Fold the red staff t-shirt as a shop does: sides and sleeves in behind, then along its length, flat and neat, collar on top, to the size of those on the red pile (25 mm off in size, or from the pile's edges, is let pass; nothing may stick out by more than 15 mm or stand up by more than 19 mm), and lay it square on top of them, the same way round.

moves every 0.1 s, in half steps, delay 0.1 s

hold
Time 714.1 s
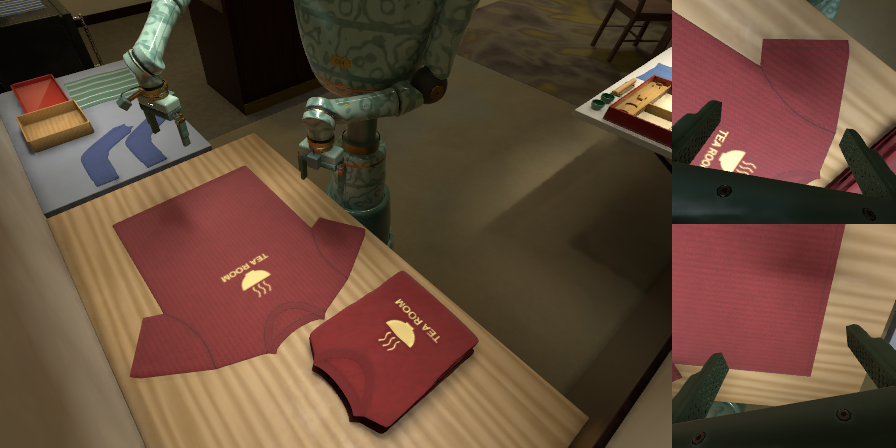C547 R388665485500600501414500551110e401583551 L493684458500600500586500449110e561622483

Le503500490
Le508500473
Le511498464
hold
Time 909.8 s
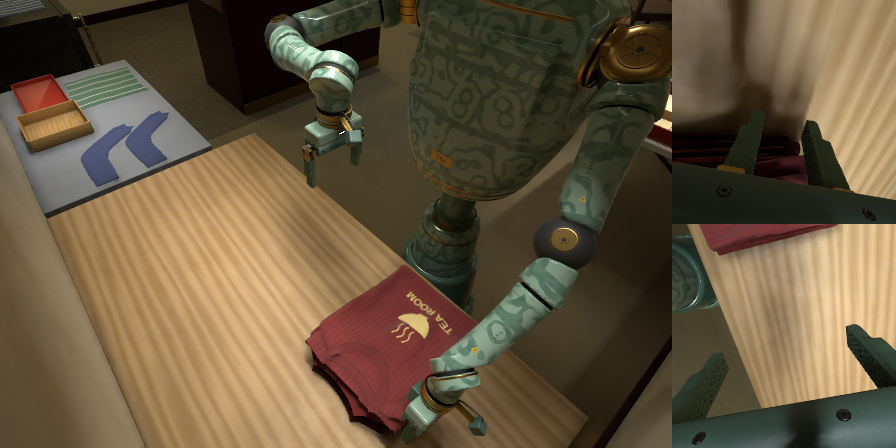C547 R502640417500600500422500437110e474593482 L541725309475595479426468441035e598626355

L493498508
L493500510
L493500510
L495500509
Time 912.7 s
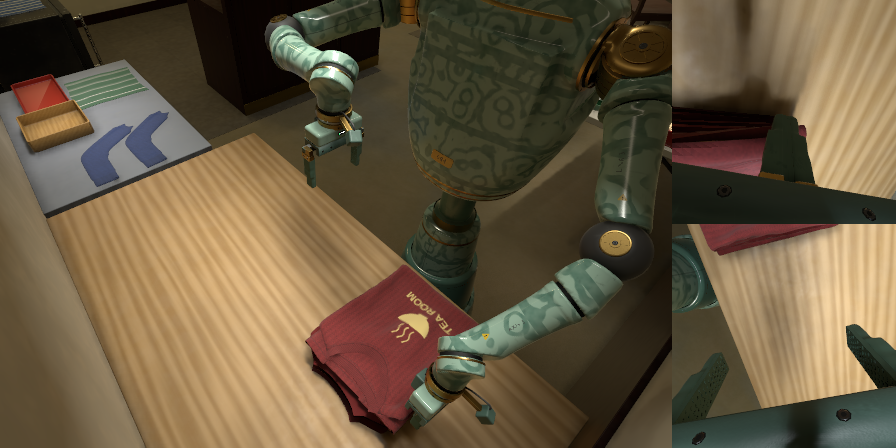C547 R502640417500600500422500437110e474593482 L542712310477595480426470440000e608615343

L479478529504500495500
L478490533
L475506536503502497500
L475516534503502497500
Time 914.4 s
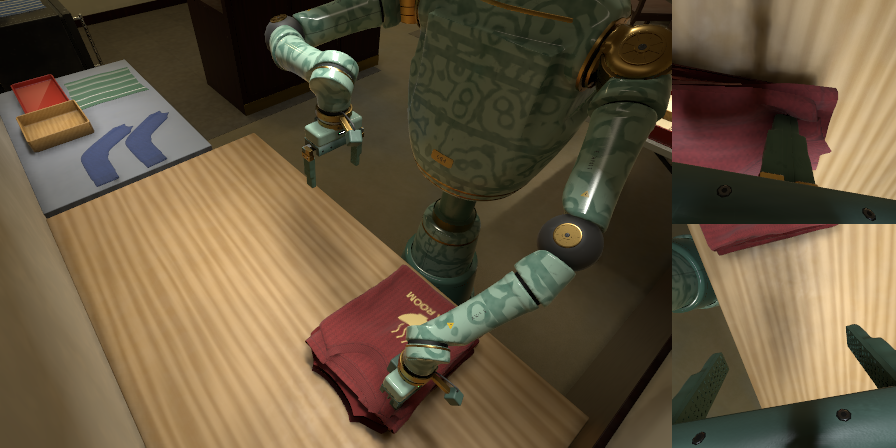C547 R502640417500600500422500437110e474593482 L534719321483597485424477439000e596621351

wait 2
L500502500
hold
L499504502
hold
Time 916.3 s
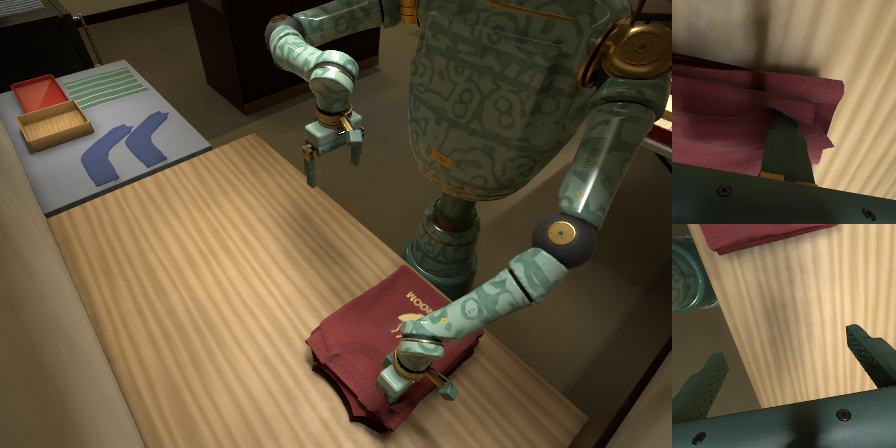C547 R502640417500600500422500437110e474593482 L532719323483597485424477439000e594621353

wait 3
L500490500
L501480502
L504468501
L503460505
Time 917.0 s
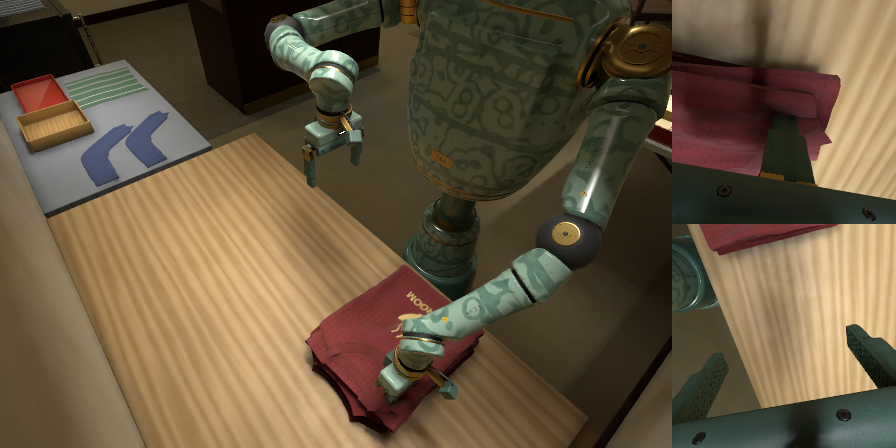C547 R502640417500600500422500437110e474593482 L532717324483597485424477439000e596620351

L492458512499500502500
L482466524
L473476534497500503500
L467486542496500505500
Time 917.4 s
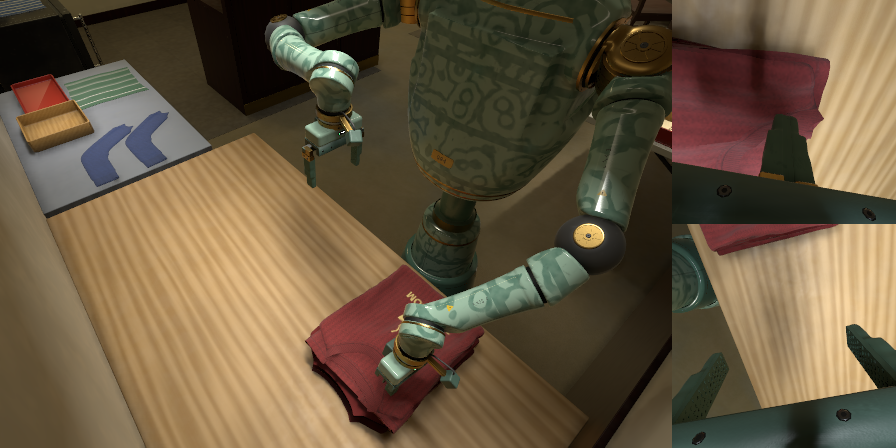C547 R502640417500600500422500437110e474593482 L530709326482597485424476439000e599615346

L464494544
L468498538497500503500
L474502530497500503500
L482504520499500504500
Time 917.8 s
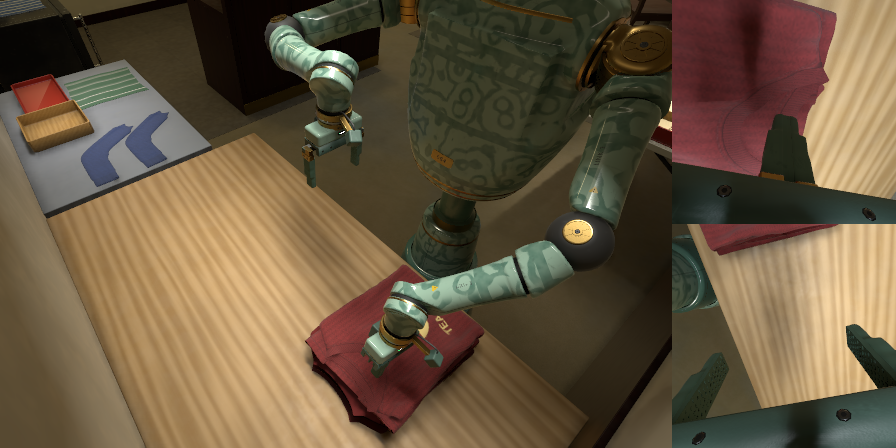C547 R502640417500600500422500437110e474593482 L523707334479596483425473439000e595616348

L491502510
hold
hold
hold
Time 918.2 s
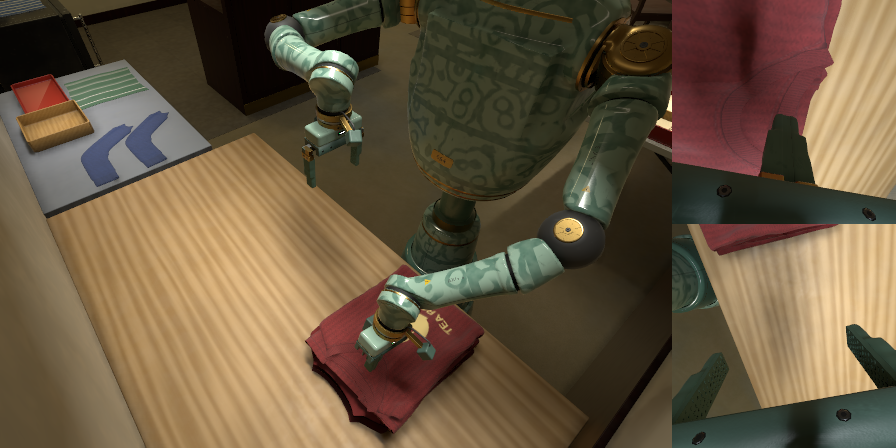C547 R502640416500600500422500437110e474593482 L520708337478596482426471440000e594617349

L500514500
L498528499498500499500
L498538499
L498538499
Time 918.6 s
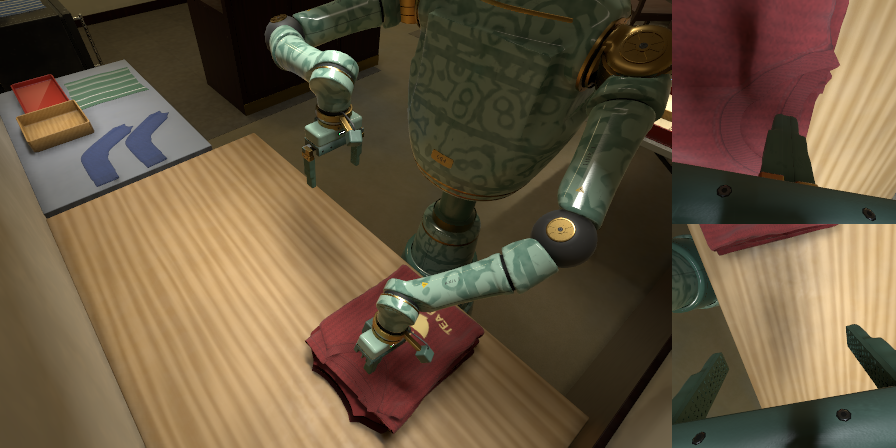C547 R502640417500600500422500437110e474593482 L520712337478596481426471440000e593618352

L500538500
L498532499
L500520500
L500506500498500501500
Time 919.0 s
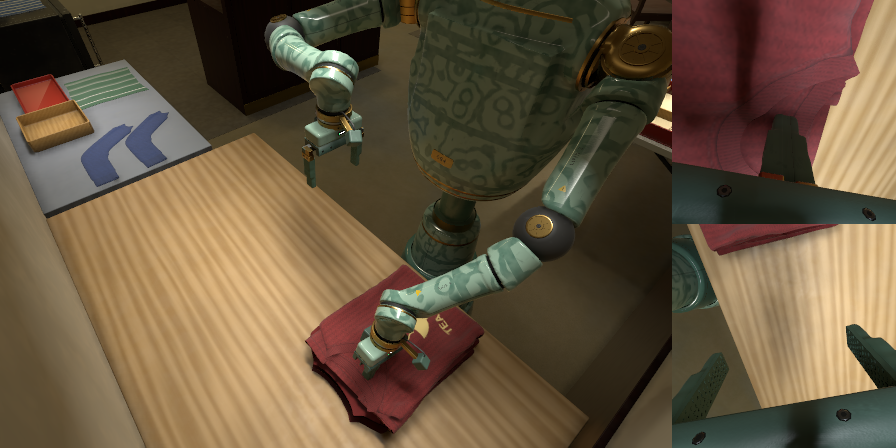C547 R502640417500600500422500437110e474593482 L520720337478596481426471440000e589623358

hold
hold
hold
hold
L500502500
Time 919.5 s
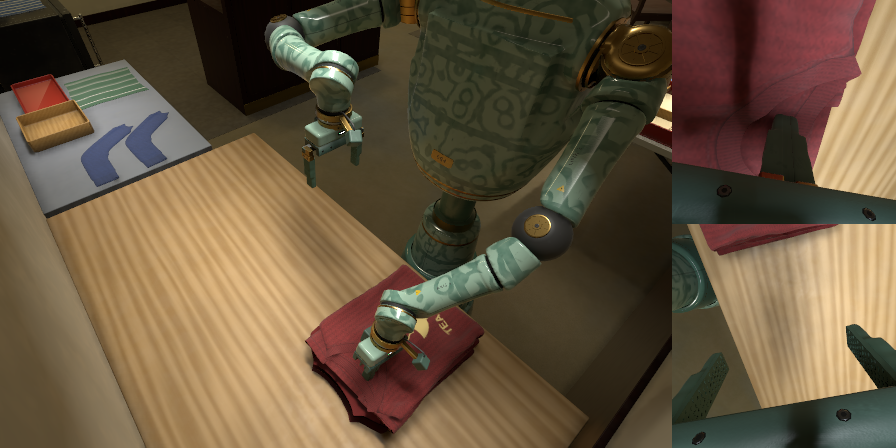C547 R502640417500600500422500437110e474593482 L520720337478595480426470440000e589623359

L500504500
L500506500
hold
hold
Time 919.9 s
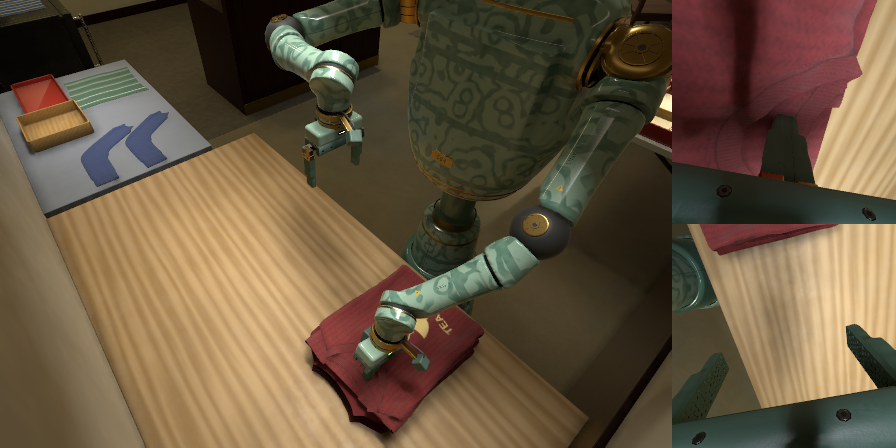C547 R502640417500600500422500437110e474593482 L520720337478595480426470440000e588624359

hold
R500500500
L500502500
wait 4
L499502502
L497502503
L496502505
L493502508
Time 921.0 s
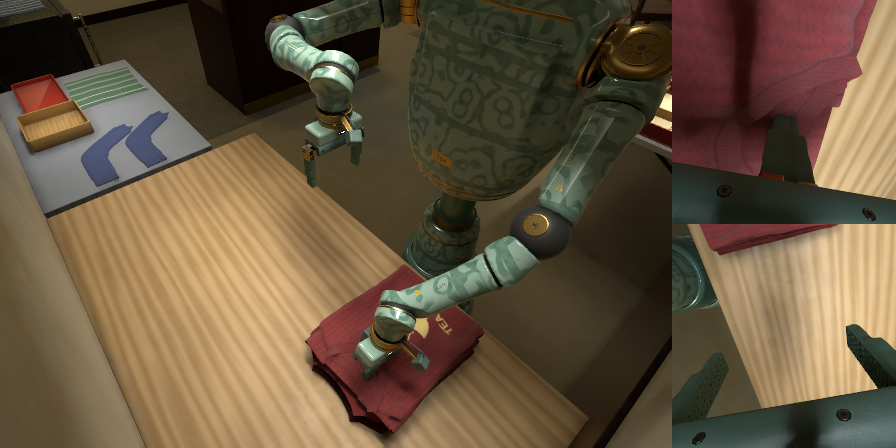C547 R502640417500600500422500437110e474593482 L520720337478595480426470440000e588624360

L493504510
L495502511
L495502511
L493502508
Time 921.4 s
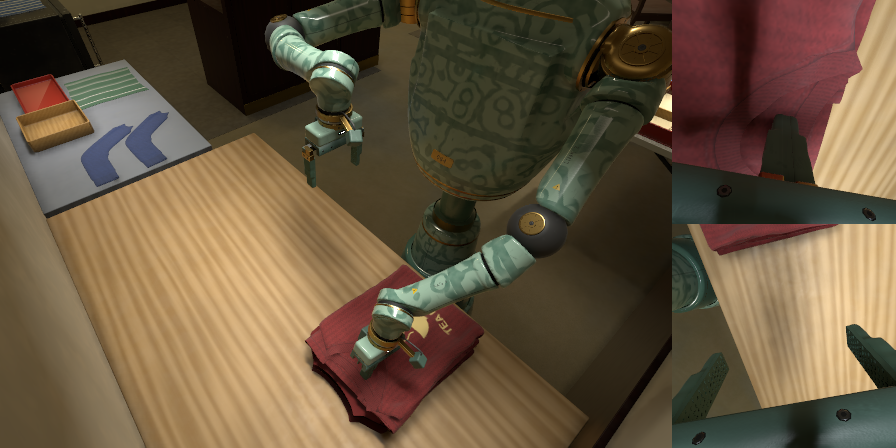C547 R502640417500600500422500437110e474593482 L519720338478595480426470440000e587624360

L495502509
hold
hold
L499502504
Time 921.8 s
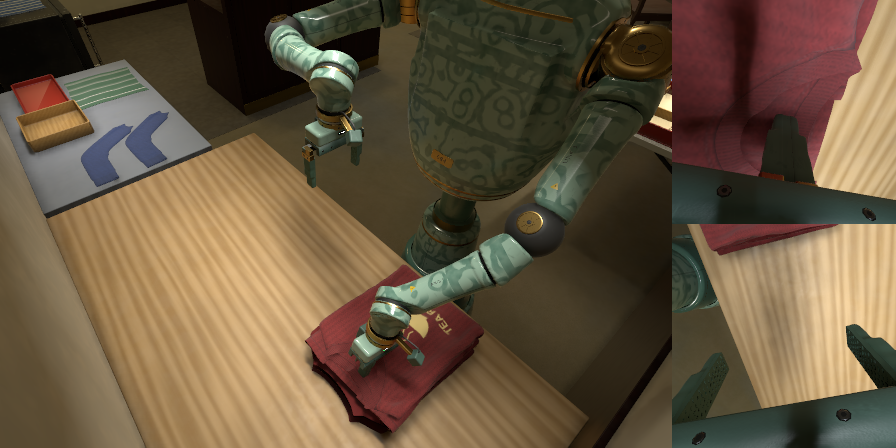C547 R502640417500600500422500437110e474593482 L518720339478595480426470440000e586624361

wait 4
L499492502
L501482502
L502462501
L504446501
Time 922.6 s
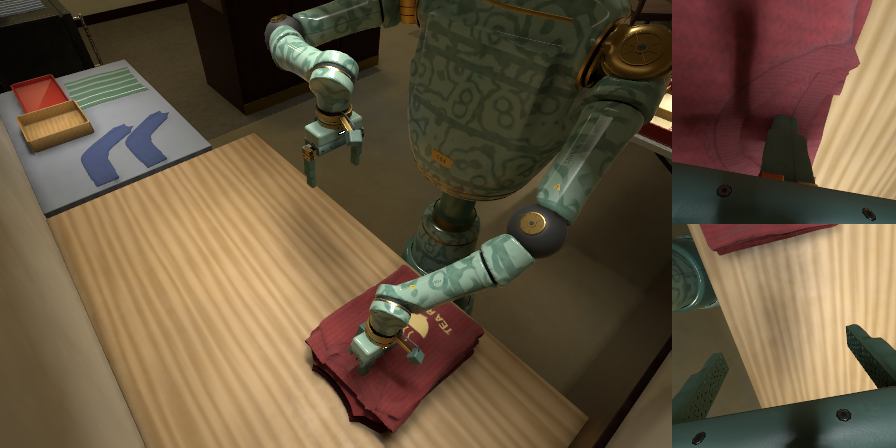C547 R502640417500600500422500437110e474593482 L518719339478595480426470440000e587623359

L508438502503500497500
L514440502506500493500
L522442502509500492500
L531444501509500490500
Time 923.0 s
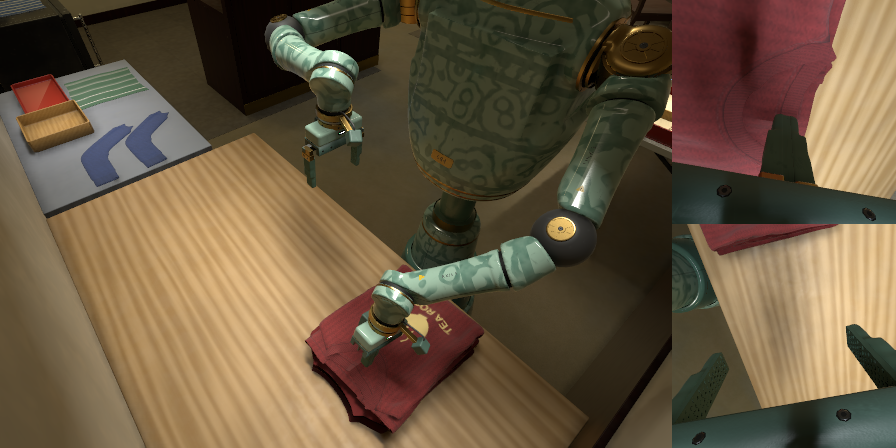C547 R502640417500600500422500437110e474593483 L519707340480596482425473440000e593617350

L542448498510500488500
L549448496510500488500
L558452494510500488500
L566456495512500487500e544462465
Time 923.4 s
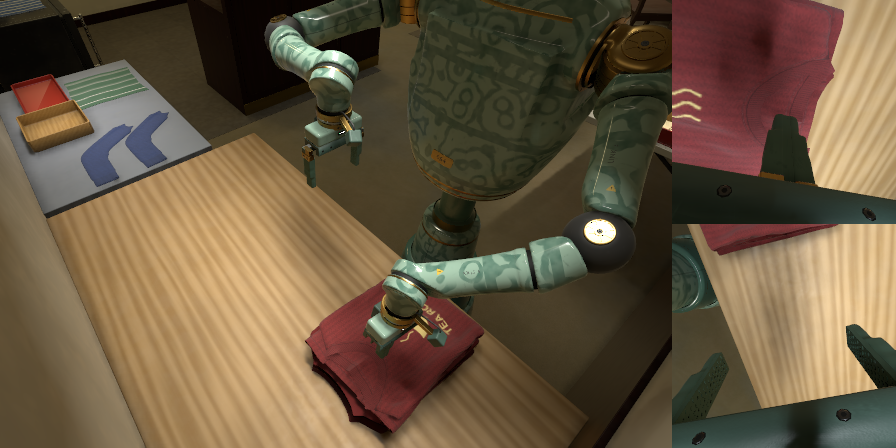C547 R502640417500600500422500437110e474593482 L527696339486598488423482438000e600610343

L575460493512500487500
L584462491510500488500
L586468492510500488500
L579476492509500490500
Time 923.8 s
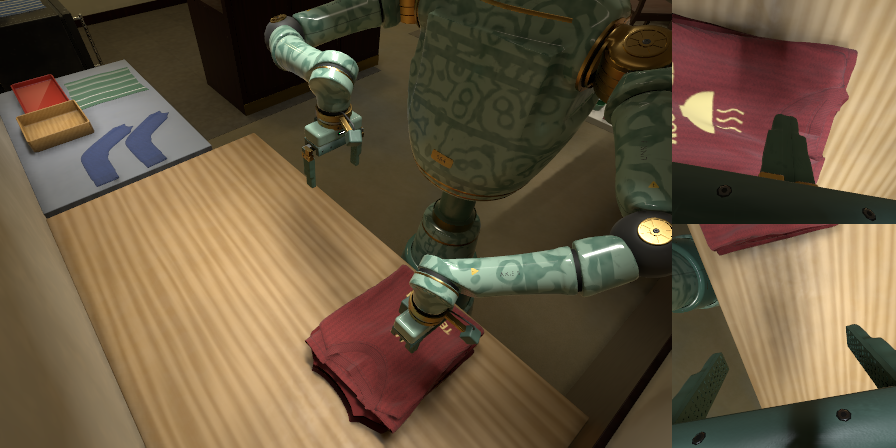C547 R502640417500600500422500437110e474593482 L542687338494600495422493437000e612603336

L560484495507500492500
L538490497
L519496499
hold
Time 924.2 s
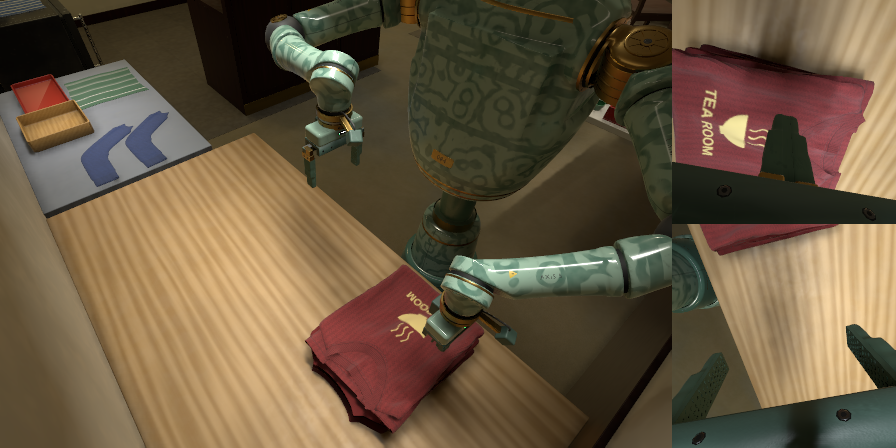C547 R502640417500600500422500437110e474593483 L555683337499600500422499437000e622599333

hold
L500500500
L500500500501500498540
L503506503
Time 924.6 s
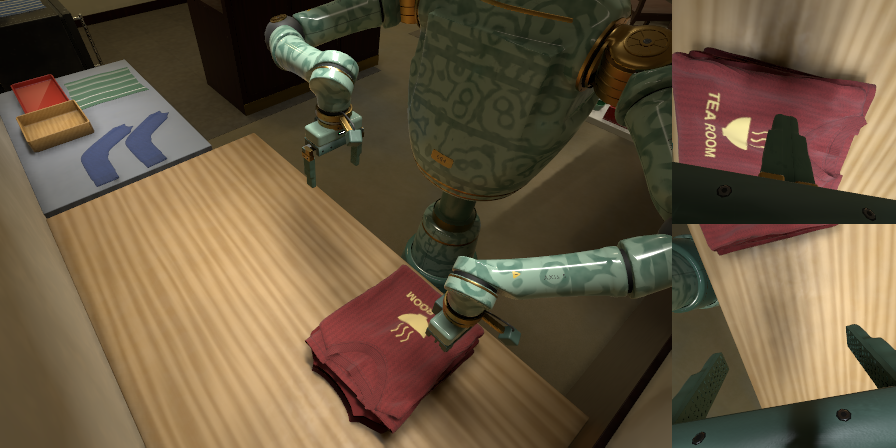C547 R502640417500600500422500437110e474593482 L556683337500600500422500437000e623599333

L507516506
L511534512
L512548516
L514554517
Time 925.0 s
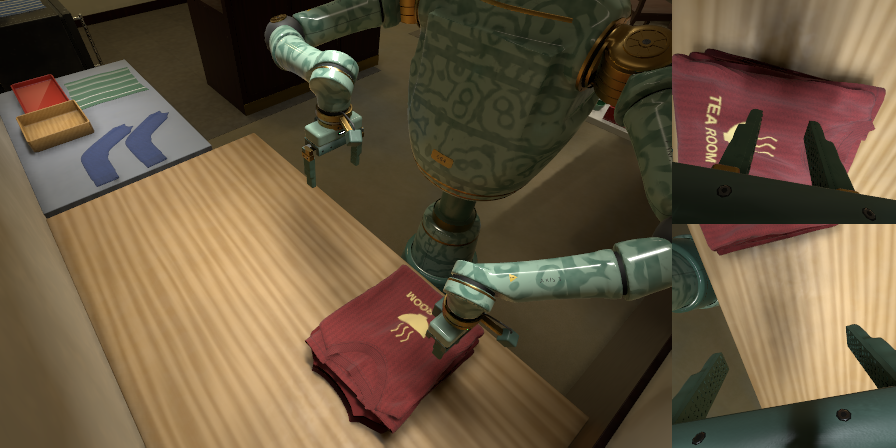C547 R502640417500600500422500437110e474593482 L558688339501600500422501437040e622601334

L514554515
L511556514
L509556513
L507556511
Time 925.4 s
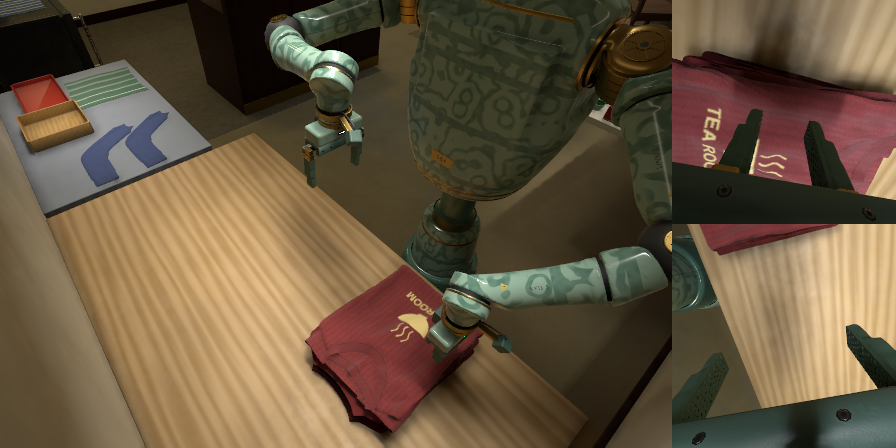C547 R502640417500600500422500437110e474593482 L560701342501600500422501437040e622607336

L506556508
L503556503
L501554502
L501542502
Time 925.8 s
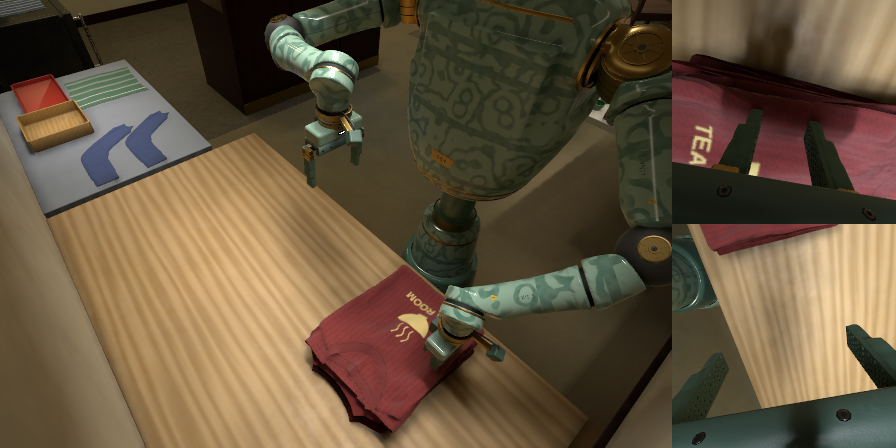C547 R502640417500600500422500437110e474593482 L561713343501600500422501437040e619614340

L501526502
hold
L502504501
hold
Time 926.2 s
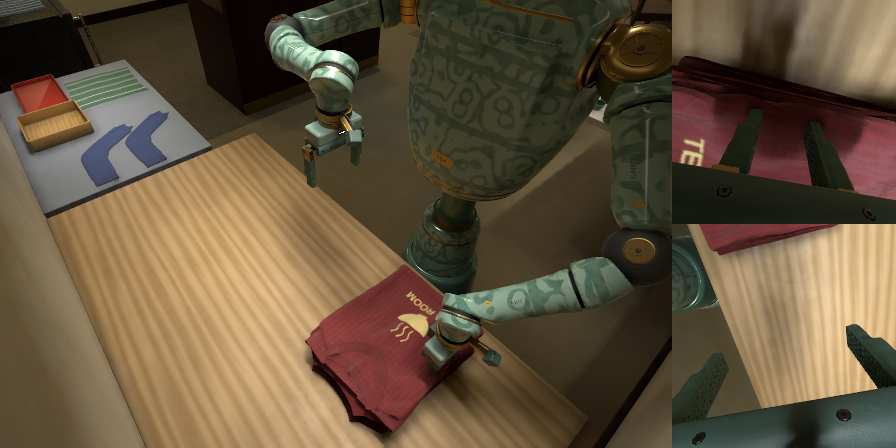C547 R502640417500600500422500437110e474593482 L561718343500600500422501437040e617617342

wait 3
L500502500
L500506500
hold
L499504502
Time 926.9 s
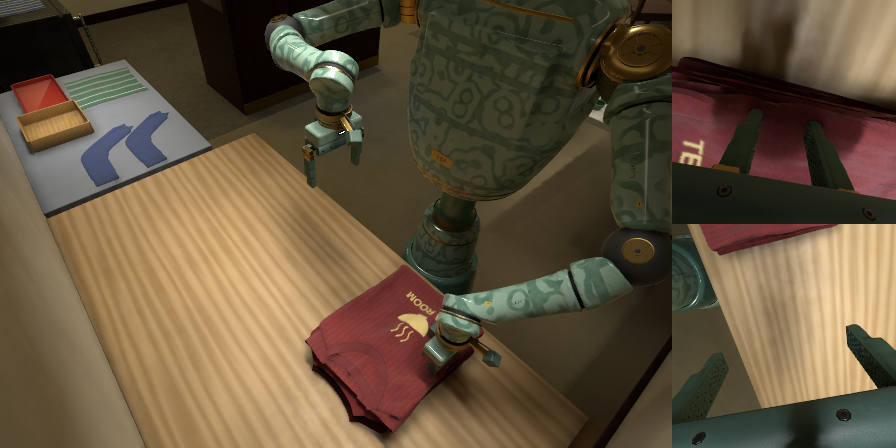C547 R502640417500600500422500437110e474593482 L561718343500600500422500437040e617618342

hold
L502504501
hold
hold
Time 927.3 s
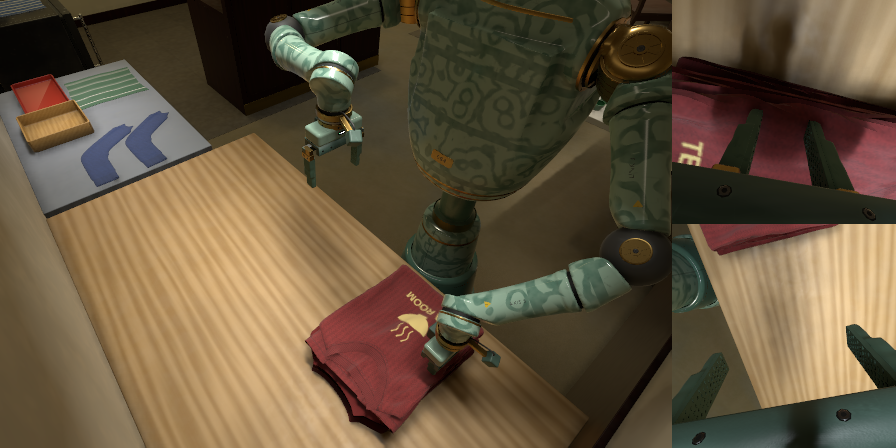C547 R502640417500600500422500437110e474593482 L561719343500600500422500437040e617618343

L500504500
hold
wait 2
L502504499
L503506497
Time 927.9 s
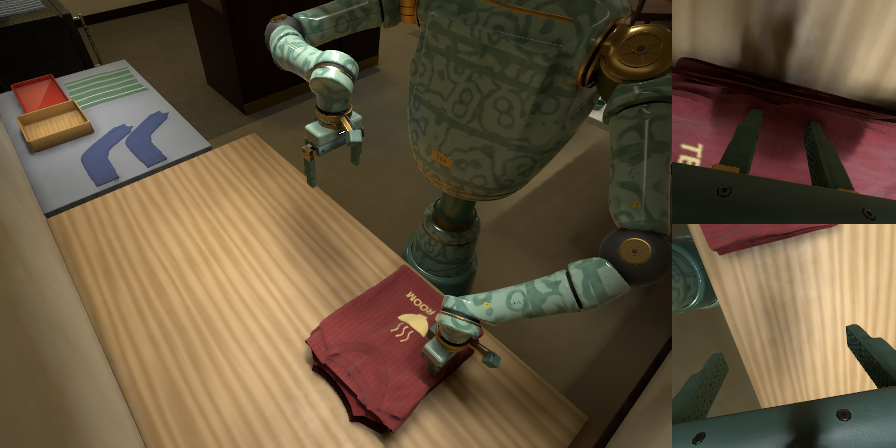C547 R502640417500600500422500437110e474593482 L561719343500600500422500437040e617618343

L506504495
L506504493
L509504492
L509504492
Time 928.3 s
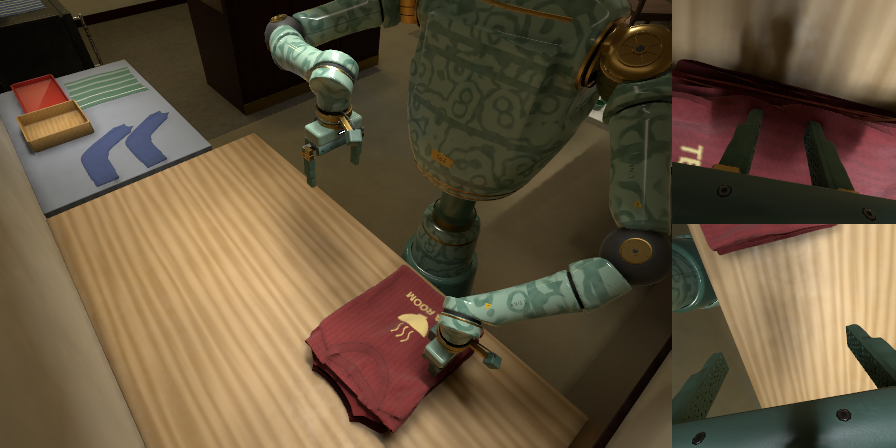C547 R502640417500600500422500437110e474593482 L561719342500600500422500437040e617618343

L509504492
L509506492
hold
L506504493
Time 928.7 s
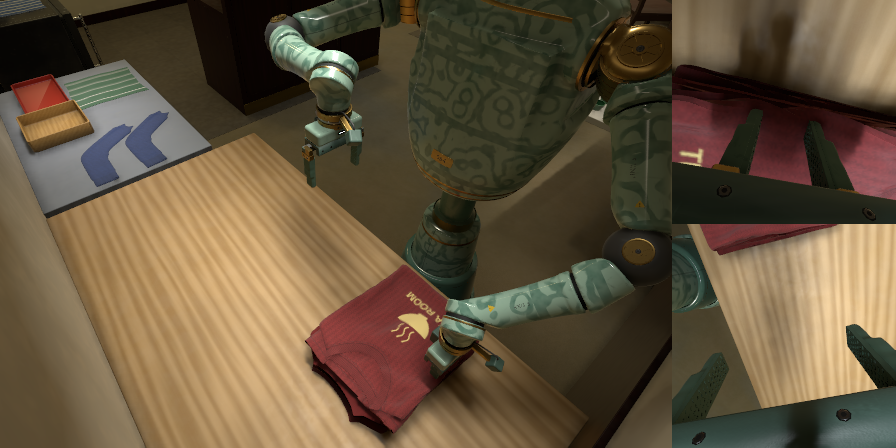C547 R502640417500600500422500437110e474593482 L562720341500600501422500437040e618618343

L506504495
hold
hold
hold
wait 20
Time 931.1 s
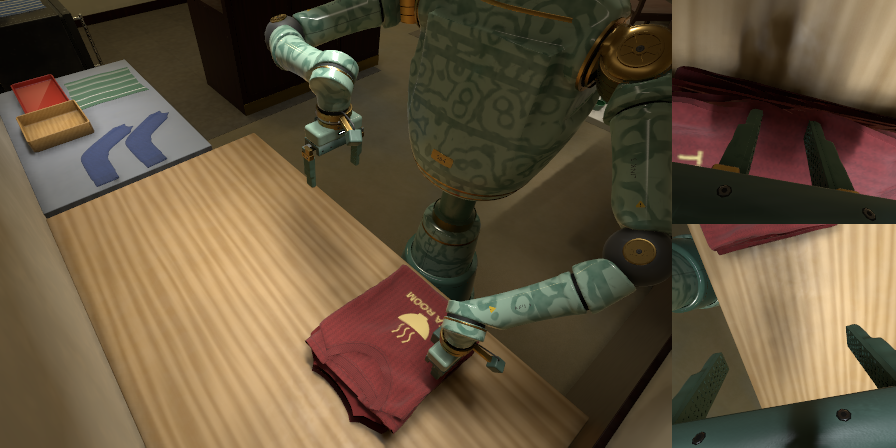C547 R502640417500600500422500437110e474593482 L563720341500600501422500437040e618618342

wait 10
L502494499500500500500
L503486497
L501470496
L499454498
L497444497
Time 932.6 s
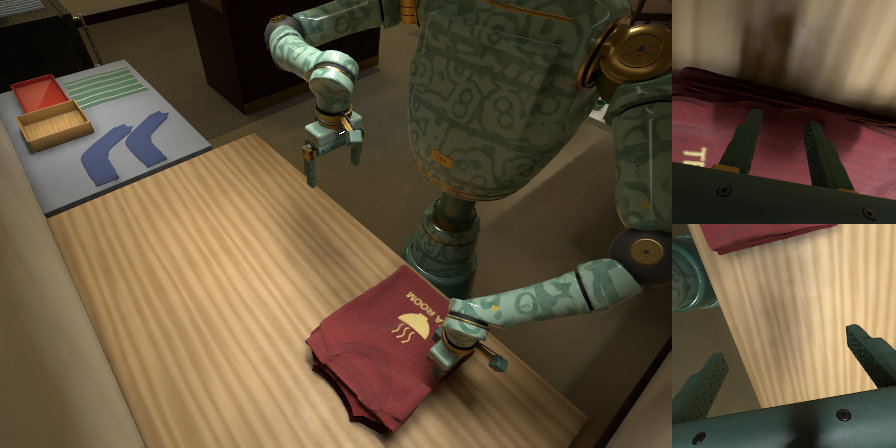C547 R502640417500600500422500437110e474593482 L563717341500600501422500437040e620616341

L495446496
L496466499
hold
L500498500501500498500
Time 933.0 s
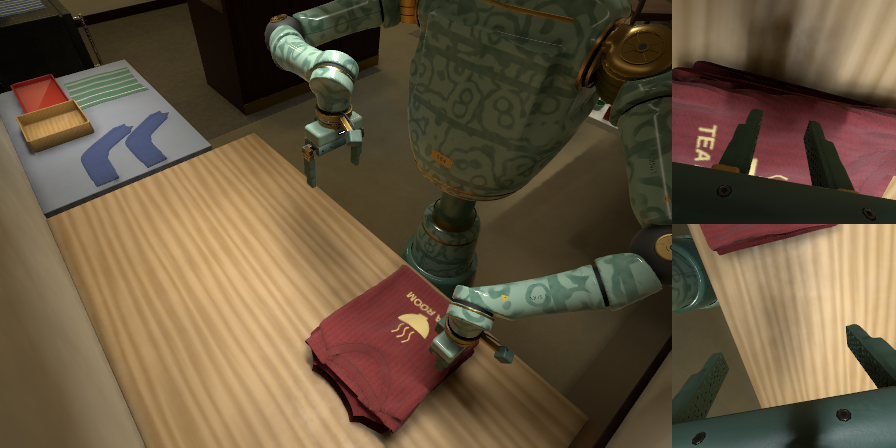C547 R502640417500600500422500437110e474593482 L562707340500600500422500437040e623611338

hold
hold
L498476499500500500540
L495452496500500500540
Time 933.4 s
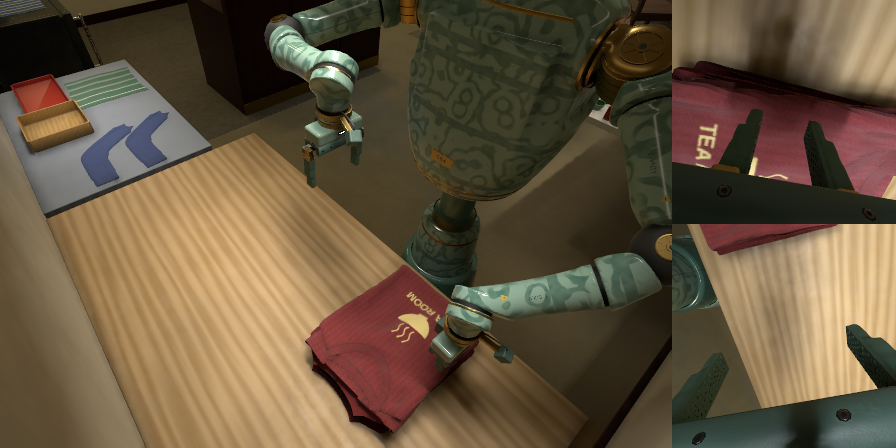C547 R502640417500600500422500437110e474593482 L562706340501600501422501437040e622611338

L492442493500500500540
L490444493500500500530
L487444494
L486444492
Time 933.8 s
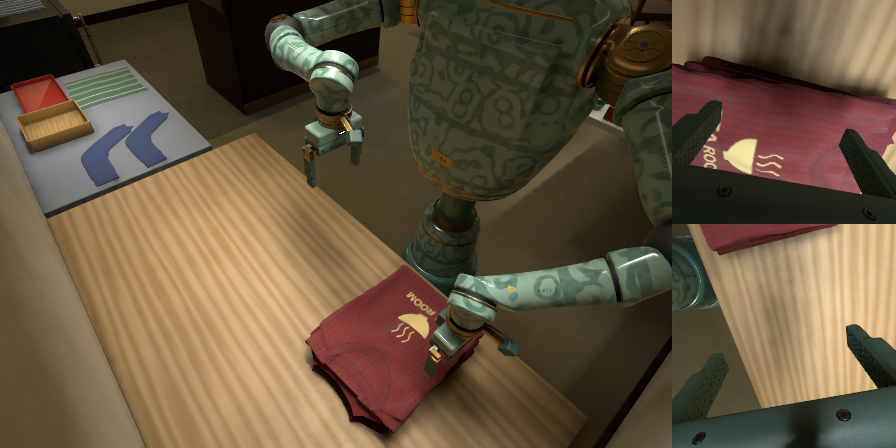C547 R502640417500600500422500437110e474593482 L560695339500600501422501437110e624606335

L486444492
L486448492
L489462495
L493476496498500499500
